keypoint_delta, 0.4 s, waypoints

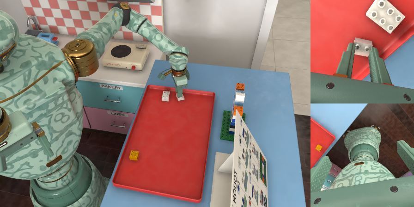R -304 491 296, 0 100 0, -75 0 -67, 110. L 55 918 932, 0 100 0, -22 0 98, 24. Base. Camera 964, -4 73 69, 100 6 0

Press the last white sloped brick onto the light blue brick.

R500500500 L508486502496501515503501485 B500500500
